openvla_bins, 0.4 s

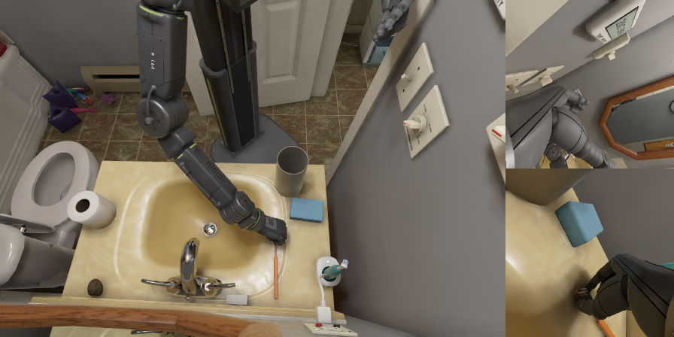R 70 211 833, 9 69 71, 100 -5 -8, 4, tips 12 27 104, 13 50 105, 5 36 62, -8 34 56, -18 33 50. L 174 -252 405, -83 48 -27, -50 -87 1, 81, tips 13 10 103, 18 -89 104, 3 -89 105, -11 -90 102, -24 -88 86. Camera 1641, -5 -41 -91

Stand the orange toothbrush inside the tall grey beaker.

128 126 124 128 128 128 0 129 130 127 129 126 128 128 128 127 129 128 127 128 128 127 128 128 128 128 128 128 255 128 128 128 128 128 128 128 128 128 128 128 128 128 128 128
